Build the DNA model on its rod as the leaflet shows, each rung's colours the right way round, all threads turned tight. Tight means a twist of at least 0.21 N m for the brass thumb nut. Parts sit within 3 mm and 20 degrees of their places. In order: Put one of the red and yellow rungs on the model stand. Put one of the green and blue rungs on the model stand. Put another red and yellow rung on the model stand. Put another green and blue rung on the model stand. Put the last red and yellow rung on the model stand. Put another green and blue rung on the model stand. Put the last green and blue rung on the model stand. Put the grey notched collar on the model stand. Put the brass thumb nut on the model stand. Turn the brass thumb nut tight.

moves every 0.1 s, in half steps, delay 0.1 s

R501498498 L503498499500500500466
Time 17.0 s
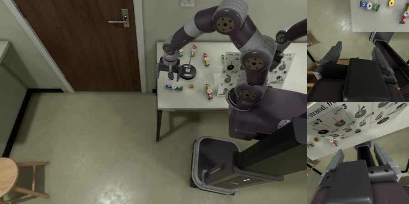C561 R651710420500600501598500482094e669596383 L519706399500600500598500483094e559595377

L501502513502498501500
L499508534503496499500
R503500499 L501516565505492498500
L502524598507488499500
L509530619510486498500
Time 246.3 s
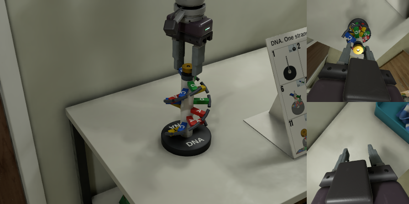C533 R728629600509580559599500486060e711516549 L517626478500600500588500452042e543505470

L500498498500390500500
L500498498500392500500
L500498498500392500500
L502500500500390500500
L500500500500390500500
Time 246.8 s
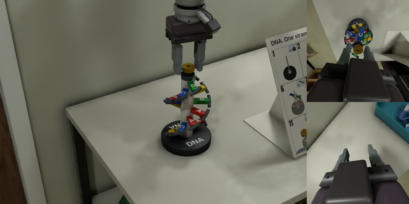C533 R728629600509580559599500486060e711516549 L517626478500600500587500549042e544505470

L500498498500390500500
L500498498500392500500
L500500498500392500500
L500500500500392500500
L500498500500392500500
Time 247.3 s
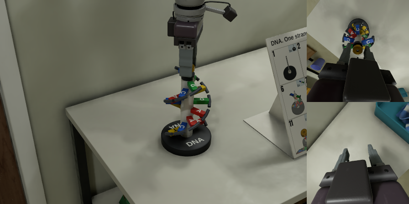C533 R728629600509580559599500486060e711516549 L517626478500600500515500599042e544505470

L500498498500392502500
L500498498500392502500
L502500498500392500500
L502500498500390500500
L500498498500390500500
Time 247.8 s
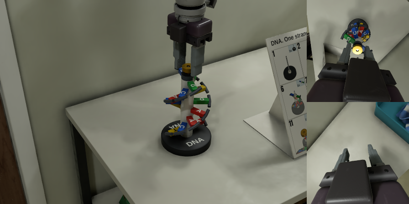C533 R728629600509580559599500486060e711516549 L517626478500600500418500558042e544505470

L500498500500392500500
L500500500500392500500
L500500498500392500500
L500498498500392502500
L500498498500392502500
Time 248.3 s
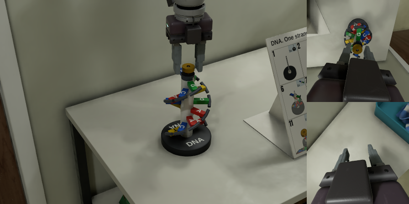C533 R728629600509580559599500486060e711516549 L517626478500600500404500471042e544505470

L502500498500420500500
L502500498500462500500
hold
L500498500500500500460
L500498500500502500460
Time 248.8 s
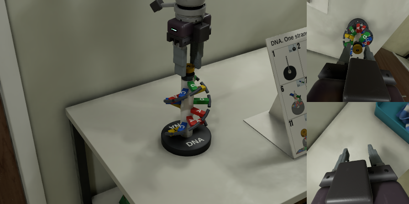C533 R728629600509580559599500486060e711516549 L517626478500600500428500431042e544505470

L500500498500500500467
hold
L500500498500502500500
L500500498500530500500
L500500498500572500500
L500500498500598500500
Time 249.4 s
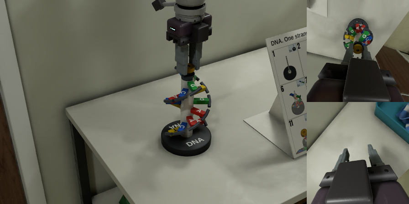C533 R728629600509580559599500486060e711516549 L517626478500600500413500451029e544505470

L500500498500606500500
L500500498500608500500
L500500498500610500500
L498500498500590500500
L498500498500560500500
